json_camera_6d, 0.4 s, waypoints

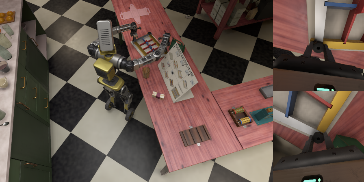R 333 -483 2034, 4 49 87, 31 -83 46, 35. L -24 -628 2131, 4 49 87, 36 81 -47, 35. Base. Camera 2547, -3 -49 -87
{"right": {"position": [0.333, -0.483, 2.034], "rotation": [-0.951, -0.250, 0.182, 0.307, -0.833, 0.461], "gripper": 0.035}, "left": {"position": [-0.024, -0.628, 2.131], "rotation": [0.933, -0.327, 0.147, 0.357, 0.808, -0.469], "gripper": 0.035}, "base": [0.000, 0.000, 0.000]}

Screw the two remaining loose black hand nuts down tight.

{"right": {"position": [0.333, -0.483, 2.035], "rotation": [-0.768, -0.543, 0.341, 0.640, -0.679, 0.360], "gripper": 0.025}, "left": {"position": [-0.025, -0.628, 2.133], "rotation": [0.885, 0.389, -0.255, -0.464, 0.780, -0.420], "gripper": 0.025}, "base": [0.000, 0.000, 0.000]}
